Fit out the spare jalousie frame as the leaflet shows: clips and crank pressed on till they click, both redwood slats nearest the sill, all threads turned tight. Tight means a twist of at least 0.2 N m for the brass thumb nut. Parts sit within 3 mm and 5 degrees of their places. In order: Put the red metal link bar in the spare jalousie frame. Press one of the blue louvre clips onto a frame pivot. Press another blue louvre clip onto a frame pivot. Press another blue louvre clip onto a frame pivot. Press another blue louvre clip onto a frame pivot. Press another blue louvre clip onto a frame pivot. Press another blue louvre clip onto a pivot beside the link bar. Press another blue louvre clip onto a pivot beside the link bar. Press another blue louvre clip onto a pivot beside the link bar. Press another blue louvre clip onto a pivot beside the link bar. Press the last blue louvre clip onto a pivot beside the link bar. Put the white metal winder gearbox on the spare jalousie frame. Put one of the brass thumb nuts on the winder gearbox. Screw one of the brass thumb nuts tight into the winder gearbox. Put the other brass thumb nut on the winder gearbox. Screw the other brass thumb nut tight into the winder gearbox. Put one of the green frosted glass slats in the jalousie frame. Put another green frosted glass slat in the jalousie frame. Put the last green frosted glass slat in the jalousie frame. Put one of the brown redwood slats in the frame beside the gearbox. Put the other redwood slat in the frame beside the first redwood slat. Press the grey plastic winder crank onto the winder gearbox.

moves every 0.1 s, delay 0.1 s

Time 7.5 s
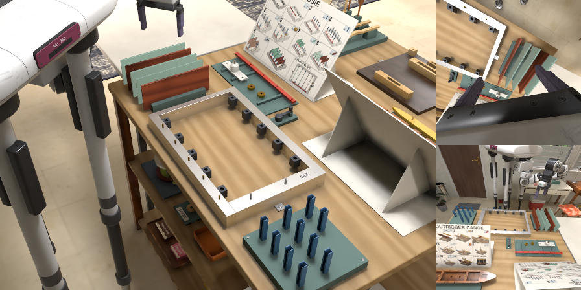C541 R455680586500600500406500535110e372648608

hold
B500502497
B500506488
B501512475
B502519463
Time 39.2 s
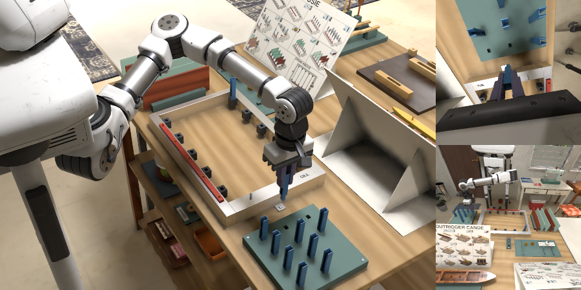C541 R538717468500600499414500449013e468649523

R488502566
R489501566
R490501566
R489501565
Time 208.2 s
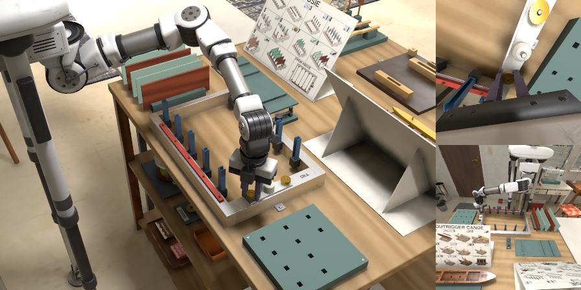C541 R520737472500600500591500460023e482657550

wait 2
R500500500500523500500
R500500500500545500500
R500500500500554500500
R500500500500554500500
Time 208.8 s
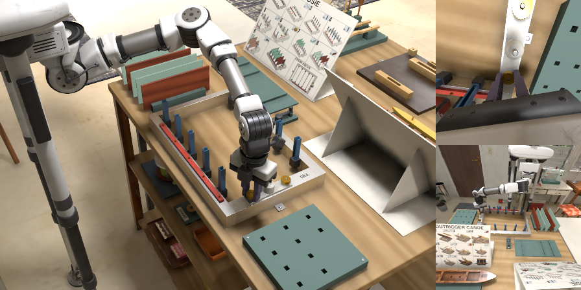C541 R520737472500600500574500433023e482658551

R500500500500555500500
R500500500500555500500
R500500500500555500500
R500500500500555500500
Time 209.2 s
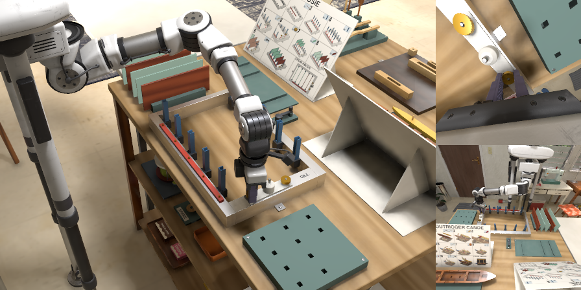C541 R520737472500600500504500400023e483662552

R500500500500555500500
R500500500500555500500
R500500500500555500500
R500500500500555500500
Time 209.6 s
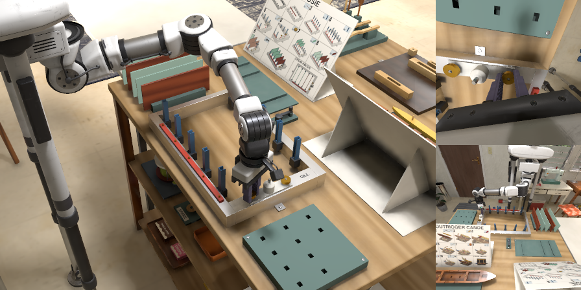C541 R520737472500600500431500428023e483665552

R500500500500555500500
R500499500500555500500
R501499500500555500500
R501500500500555500500
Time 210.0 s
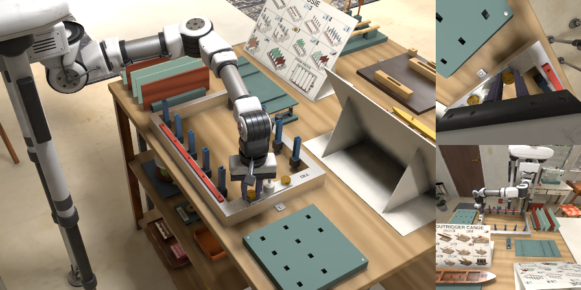C541 R520737472501600500400501500023e484667553

R501500500500555500500
R501500500500555500500
R501499500500555499500
R501499500500555499500
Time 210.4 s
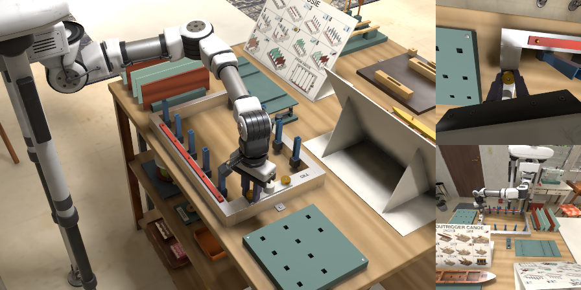C541 R520737472500600500431501572023e484670554

R501499500500555500500
R501499500500555500500
R501499500500555499500
R501499500500555499500
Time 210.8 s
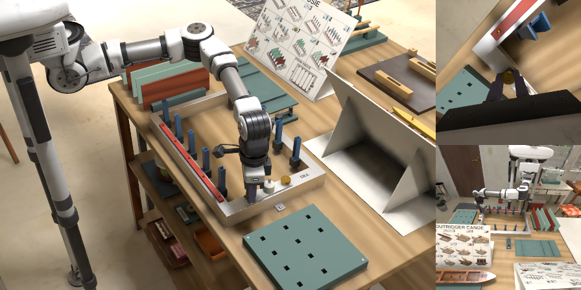C541 R520738472500600499504501600023e484671554

R501499500500555500500
R501499500500552500500
R501499500500533499500
R501499500500513499500
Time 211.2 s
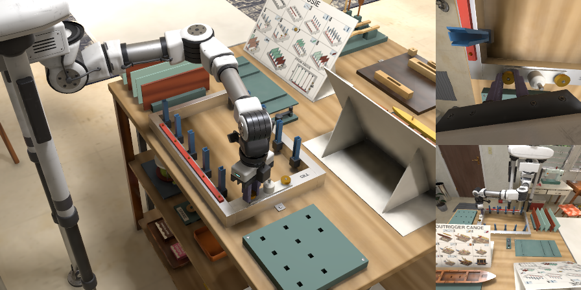C541 R520738472500600499573501568023e484673554

R501499500500502500500
hold
hold
R501499500500496500511
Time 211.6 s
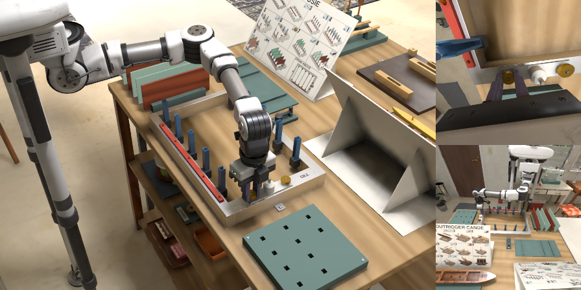C541 R520738472500600499581501559023e484673554

R501499500500490500500
R501499500500472499500
R500500500500454500500
R499501499500445500500
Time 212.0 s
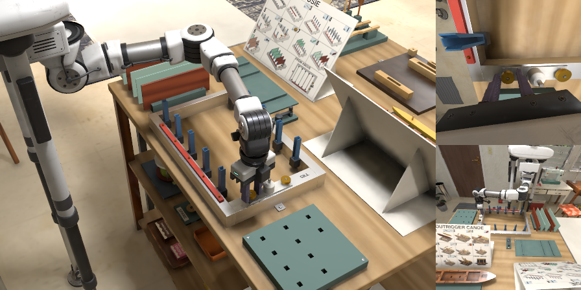C541 R520737472500600499568500573034e484672554

R500500499500443500500
R500500500500443500500
R500500501499443500500
R500500500499443500500
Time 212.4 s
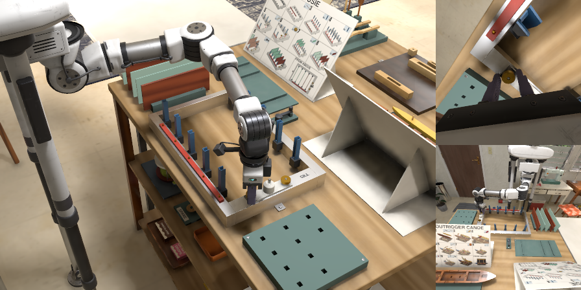C541 R520737472501600500494500600034e484671554

R500500500500443500500
R500500500500443500500
R500500500500443500500
R500500500499443500500e500499500
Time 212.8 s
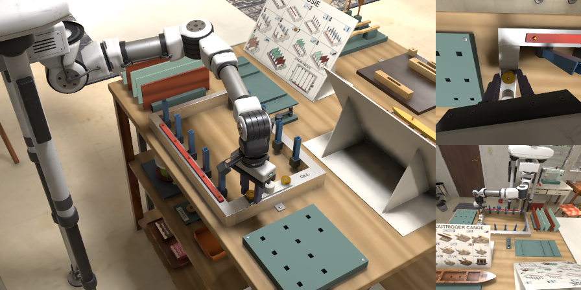C541 R520737472501600500422501562034e484669554

R500500500499443500500
R500500500500443500500
R500500500500443500500
R500500500500443500500
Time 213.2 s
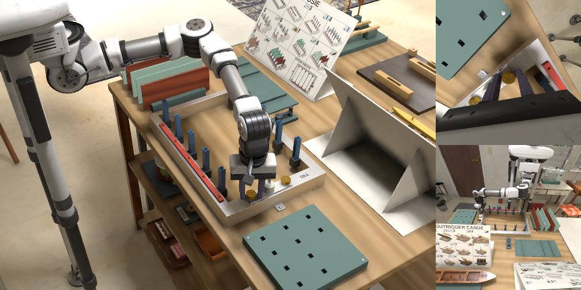C541 R520737472501600500401501484034e484667553

R499500500500443500500
R500500500500444500500
R500500500500444500500
R500500500499443500500
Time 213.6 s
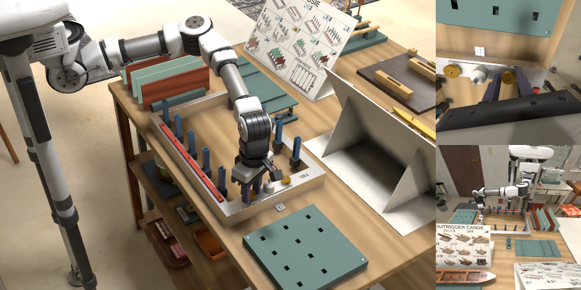C541 R520737472500600501445501417034e484665552

R500500500499443500500
R500500501500443500500
R500500500500443500500
R500500500500443500500
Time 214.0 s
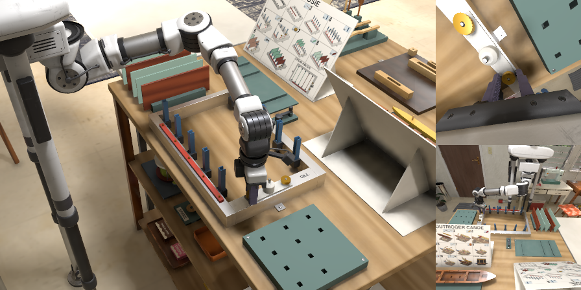C541 R520738472500600500525500403034e483662552

R500500500500445500466
R500499500500456500500
R499499500500471500500
R499500500500485500500
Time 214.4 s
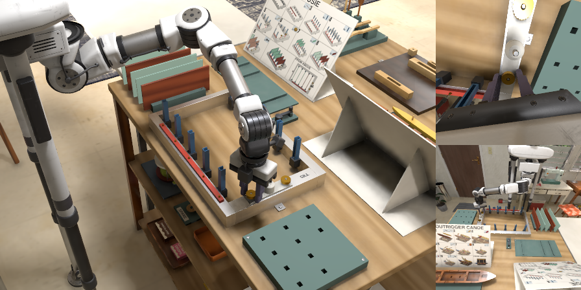C541 R520737472500600500585500447027e482658551

hold
hold
hold
hold
hold
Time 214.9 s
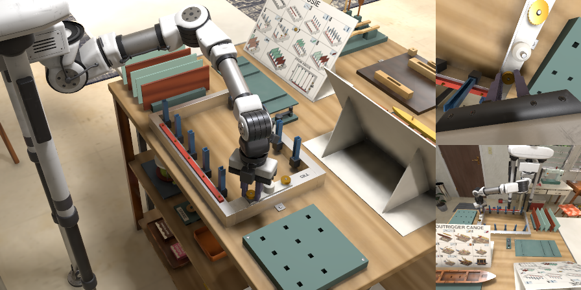C541 R520737472500600500591500459025e482658551

R500500500500522500500
R500500500500545500500
R500500500500555500500
R500500500500555500500
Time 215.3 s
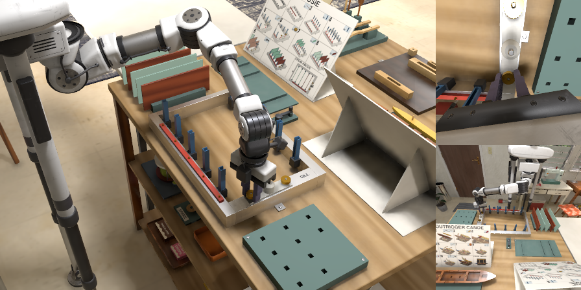C541 R520737472500600500567500425025e483659551

R500500500500555500500
R500500500500555500500
R500500500500555500500
R500500500500555500500
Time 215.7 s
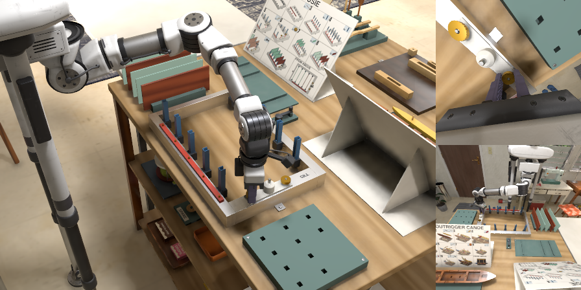C541 R520737472500600500492500400025e483663552

R500500500501555500500
R500500500500555500500
R500500501500555500500
R500500501500555499500
